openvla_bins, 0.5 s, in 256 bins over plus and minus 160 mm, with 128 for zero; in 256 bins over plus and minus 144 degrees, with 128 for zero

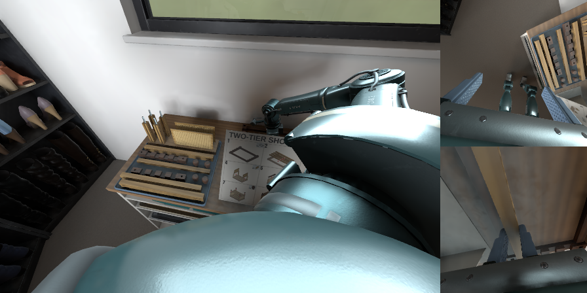R 265 -11 739, 27 70 67, 20 -72 67, 21. L -458 -8 250, 0 68 73, 74 -49 46, 110. Base. Head -42 47. Camera 613, 0 -68 -73

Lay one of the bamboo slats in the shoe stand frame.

135 135 133 127 129 127 1 128 128 128 128 128 128 255 128 128 128 128 128
